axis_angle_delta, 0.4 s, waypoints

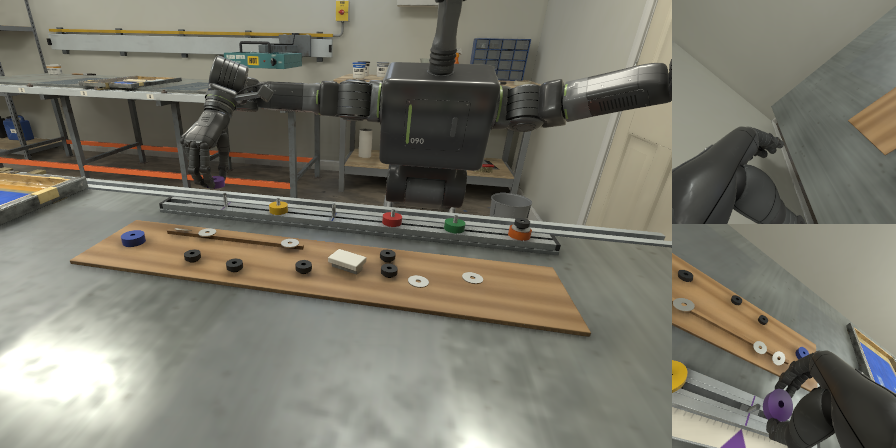R 476 -455 74, 0 0 -100, 98 -17 0, 31, tips 15 21 124, 24 67 125, 6 67 125, -11 42 56, -22 42 51. L 503 381 333, 0 0 -100, -100 0 0, 96, tips 15 12 123, 21 -106 124, 4 -106 125, -13 -107 122, -28 -104 102. Base. Camera 1186 -51 337, -89 -17 -42, -20 98 2

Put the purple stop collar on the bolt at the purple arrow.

right position: -0.1 -0.2 -0.4; rotation: -0.88 0.45 -0.15 0.2; gripper: 1.6; thumb: 0.1 1.1 -0.2; index: -0.1 -0.6 -0.1; middle: 0.1 -0.3 -0.1; ring: 0.0 0.0 0.0; little: 0.1 0.0 0.0
left position: 0.0 0.0 0.0
base: 0.0 0.0 0.0
